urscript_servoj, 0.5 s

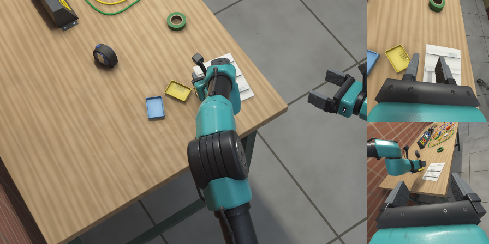R joints 25 21 130 121 54 22, 535 -273 201, 88 44 -17, 39 -88 -26, 94. L joints -22 60 77 77 -22 99, 787 -58 73, 79 -13 -60, -13 -99 4, 38. Camera 0 426 1617, 40 -21 -89, -50 -87 -2
servoj([0.4344, 0.3599, 2.2676, 2.1109, 0.9413, 0.3925]) # right
rq_move(0) # right
servoj([-0.3756, 1.0392, 1.3390, 1.3489, -0.3868, 1.7351]) # left
rq_move(151) # left

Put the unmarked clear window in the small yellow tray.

servoj([-0.4686, 1.1185, 1.2198, 1.6131, -0.7505, 1.7566]) # left
